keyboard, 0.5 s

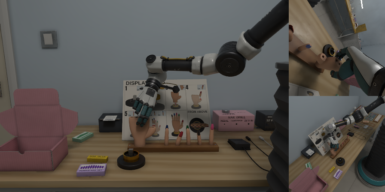R -19 261 848, -44 90 1, -3 0 -100, 45, tips 15 17 124, 24 77 125, 6 77 125, -10 40 66, -21 39 60. Base. Camera 387, 0 18 98, 100 2 0

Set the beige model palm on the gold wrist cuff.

> x16 thumb 0 5 0 index 0 -8 0 middle 0 -6 0
